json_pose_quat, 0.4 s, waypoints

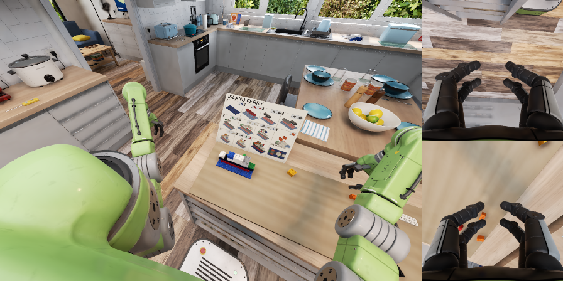R 608 -361 131, -1 0 -100, 80 60 -1, 27, tips 19 -21 147, 18 22 146, -18 21 147, -18 -21 146. L 405 529 146, 0 0 -100, -100 -4 0, 43, tips 18 30 146, 18 -29 146, -18 -30 146, -18 30 147. Base. Camera 104 37 684, 59 31 -75, 46 -89 0
{"right": {"position": [0.608, -0.361, 0.131], "rotation": [0.004, -0.448, -0.894, 0.001], "gripper": 0.027, "thumb": [0.019, -0.021, 0.147], "index": [0.018, 0.022, 0.146], "middle": [-0.018, 0.021, 0.147], "ring": [-0.018, -0.021, 0.146]}, "left": {"position": [0.405, 0.529, 0.146], "rotation": [0.001, 0.722, -0.691, 0.001], "gripper": 0.043, "thumb": [0.018, 0.030, 0.146], "index": [0.018, -0.029, 0.146], "middle": [-0.018, -0.030, 0.146], "ring": [-0.018, 0.030, 0.147]}, "base": [0.000, 0.000, 0.000]}

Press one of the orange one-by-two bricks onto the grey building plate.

{"right": {"position": [0.623, -0.458, 0.065], "rotation": [0.001, -0.645, -0.764, 0.001], "gripper": 0.028, "thumb": [0.019, -0.021, 0.146], "middle": [-0.018, 0.022, 0.147]}, "left": {"position": [0.405, 0.528, 0.146], "gripper": 0.044, "index": [0.018, -0.030, 0.146], "middle": [-0.018, -0.029, 0.146], "ring": [-0.018, 0.030, 0.146]}}
